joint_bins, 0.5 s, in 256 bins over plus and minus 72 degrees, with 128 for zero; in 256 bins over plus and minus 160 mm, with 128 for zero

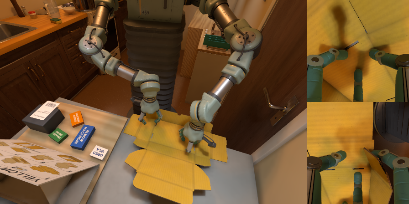R joints 63 5 -100 79 91 -88 -34, 443 34 34, 0 1 -100, -76 66 1, 53, tips 0 -34 146, 30 18 147, -29 17 147. L joints 75 28 -120 67 -104 58 16, 546 240 15, 1 -1 -100, 98 -19 1, 45, tips 0 33 144, 26 -15 144, -26 -14 144. Torso joints 484. Base. Camera 907 101 649, -69 -8 -72, -14 99 3

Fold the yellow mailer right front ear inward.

126 128 136 124 124 139 85 92 128 128 128 128 127 127 128 128 128 128 128 128 128 128 128 128 105 128 128 128 128 128 128 128 128 128 128 128 128 128
